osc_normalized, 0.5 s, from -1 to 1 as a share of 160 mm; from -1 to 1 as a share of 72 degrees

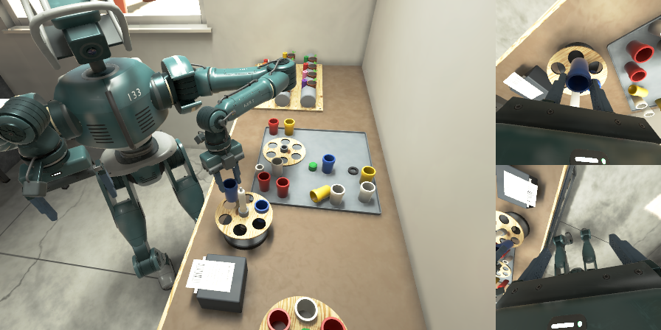R 398 -124 334, 0 0 -100, 0 -100 0, 110. L 370 215 176, 19 3 -98, -12 99 1, 45. Base. Camera 905 37 777, -66 30 -69, 46 88 -6

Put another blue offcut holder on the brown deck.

[0.000, 0.000, 0.000, 0.000, 0.000, 0.000, -1.00, -0.004, -0.047, -0.066, -0.001, 0.001, -0.007, 0.41, 0.000, 0.000, 0.000]
